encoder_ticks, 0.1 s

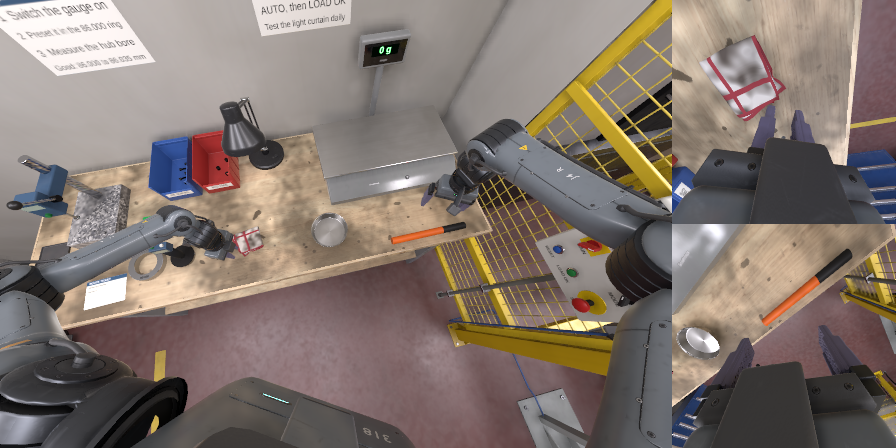R joints 96 21 -121 66 -66 16 137, 604 -215 267, 0 0 -100, 0 -100 0, 94. L joints 5 69 -39 97 -59 -25 14, 307 452 75, 0 0 -100, -100 -9 0, 26. Torso joints 696. Base. Camera 214 16 903, 35 10 -93, 27 -96 0
3136,2292,677,2797,1300,2232,3601,94,2109,2830,1599,3154,1377,1765,2208,26,696,0,0,2048

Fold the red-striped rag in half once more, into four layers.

3136,2291,677,2798,1300,2232,3602,94,2131,2763,1616,3114,1341,1726,2379,26,696,0,0,2048
